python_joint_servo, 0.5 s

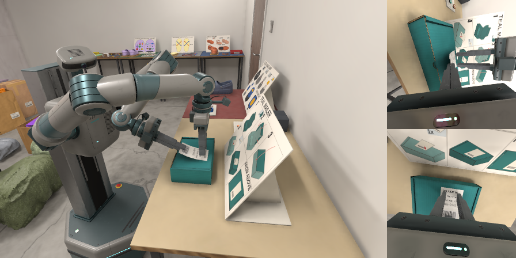R joints 124 14 -120 72 -52 83 36, 684 -85 913, 0 0 -100, 20 -98 0, 34. L joints 123 -8 -109 111 -118 98 40, 603 -102 915, 88 17 -44, 43 8 90, 0. Torso joints 456. Base. Camera 893 -749 1367, -31 83 -46, 94 33 -4
right.servo_j([2.160, 0.239, -2.090, 1.248, -0.912, 1.457, 0.621])
right.gripper.move(0.034)
left.servo_j([2.147, -0.143, -1.898, 1.944, -2.055, 1.702, 0.700])
left.gripper.move(0.000)
torso.move(0.456)
base.move(0.000, 0.000, 0.000)

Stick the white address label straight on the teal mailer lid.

right.servo_j([2.137, 0.248, -2.098, 1.285, -0.931, 1.415, 0.641])
left.servo_j([2.136, -0.151, -1.907, 1.947, -2.061, 1.704, 0.715])
